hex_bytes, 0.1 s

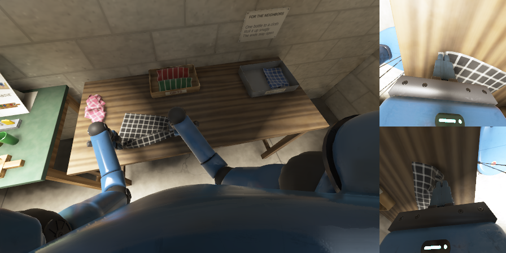R -61 737 372, -3 98 17, 16 18 -97, 3. L -412 817 312, 0 100 2, -19 -2 98, 3. Base. Camera 836, 0 88 48, 100 0 0

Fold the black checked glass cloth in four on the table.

800800800800800800FB97FE7DF805800800800CCF800800800
